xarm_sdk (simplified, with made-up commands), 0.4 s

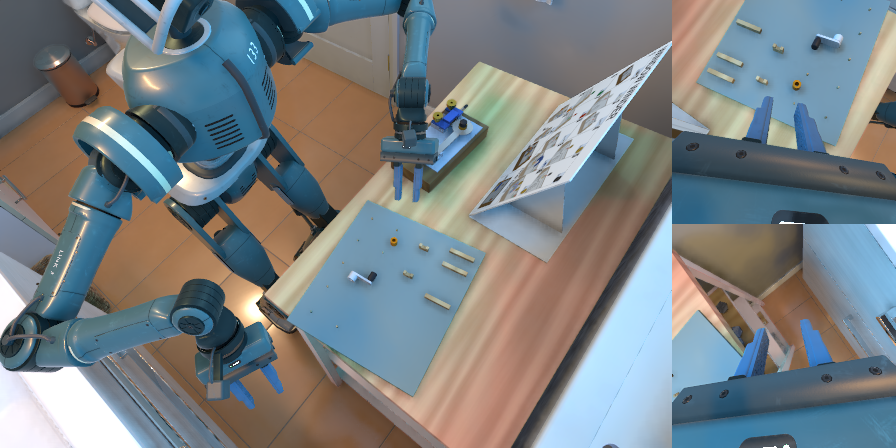R 434 -380 160, 41 -19 -89, -49 -87 -4, 41. L 423 103 107, 30 -58 -76, -94 -29 -15, 28. Base. Camera 676 -365 894, -37 36 -86, 82 57 -12
right.set_servo_cartesian([434.0, -380.1, 159.5, -177.4, -26.7, -30.4])
right.set_gripper_position(313)
left.set_servo_cartesian([423.1, 102.9, 106.8, -169.0, -39.2, -79.8])
left.set_gripper_position(214)
base.move(0.0, 0.0, 0.0)

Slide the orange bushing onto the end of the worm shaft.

right.set_servo_cartesian([433.9, -380.0, 159.5, -177.4, -26.7, -30.4])
left.set_servo_cartesian([431.2, 40.6, 61.1, -180.1, -49.7, -62.0])
base.move(-0.1, 0.0, 0.0)
